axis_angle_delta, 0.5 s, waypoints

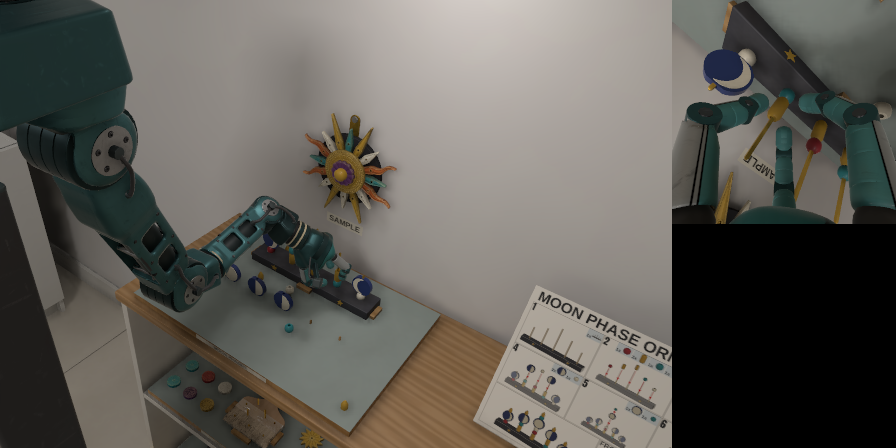R 581 -100 99, 48 -19 -86, -5 97 -24, 35, tips 0 -26 153, 22 13 152, -22 13 153. Base. Camera -302 -552 952, 72 37 -58, 50 -86 8

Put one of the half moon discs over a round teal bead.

position: -4.7 2.6 -0.5; rotation: 0.23 0.86 0.45 15.0; gripper: 3.5; thumb: 0.0 0.0 0.0; index: -0.1 0.0 0.0; middle: 0.0 0.0 0.0
base: 0.0 0.0 0.0
